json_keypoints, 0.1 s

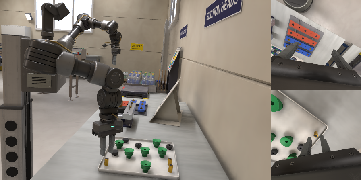R 379 -561 56, 0 0 -100, -84 -55 0, 27. L 462 432 325, 0 0 -100, 0 100 0, 110. Base. Camera 328 -1397 450, 17 97 -18, 98 -16 7
{"right": {"points": [379.1, -561.0, 176.3, 399.0, -548.2, 56.3, 359.5, -574.0, 56.3]}, "left": {"points": [462.2, 432.5, 445.2, 462.2, 497.5, 325.2, 462.2, 367.5, 325.3]}, "base": [0.0, 0.0, 0.000]}

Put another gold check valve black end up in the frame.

{"right": {"points": [379.1, -561.0, 157.1, 399.1, -548.2, 37.2, 359.6, -574.1, 37.1]}, "left": {"points": [462.5, 432.7, 445.1, 462.5, 497.6, 325.0, 462.5, 367.6, 325.1]}}
